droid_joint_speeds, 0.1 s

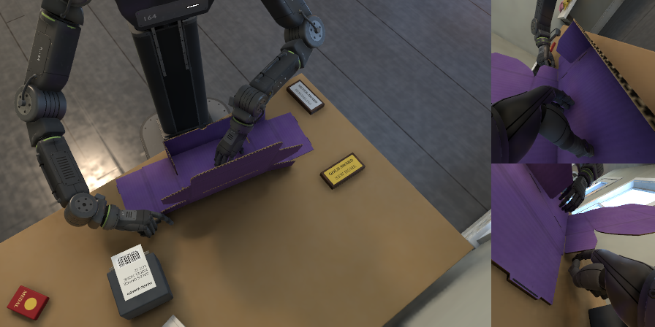R joints 31 40 -38 64 112 -53 -110, 567 -244 0, 42 24 -87, 11 95 31, 0, tips 27 66 79, 25 92 102, 5 33 54, -9 32 49, -19 32 46. L joints 30 33 -60 108 38 -55 -13, 442 30 15, 20 6 -98, -35 94 -1, 72, tips 13 3 105, 18 -81 105, 3 -81 105, -11 -81 102, -23 -82 89. Torso joints 736. Base. Camera 970 -151 1038, -43 19 -88, 38 92 1

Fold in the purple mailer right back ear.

[-0.21, 0.23, -0.01, 0.30, 0.20, 0.00, -0.23, 1.00, 0.000, 0.000, 0.000, 0.000, 0.000, 0.000, 0.000, 0.000, 0.000, 0.000, 0.000, 0.000, 0.000, 0.000, 0.000, 0.00, 0.00, 0.00, -0.01, 0.01, 0.01, -0.01, 0.08, 0.000, 0.000, 0.000, 0.000, 0.000, 0.000, 0.000, 0.000, 0.000, 0.000, 0.000, 0.000, 0.000, 0.000, 0.000, 0.001, 0.000, 0.000, 0.00]
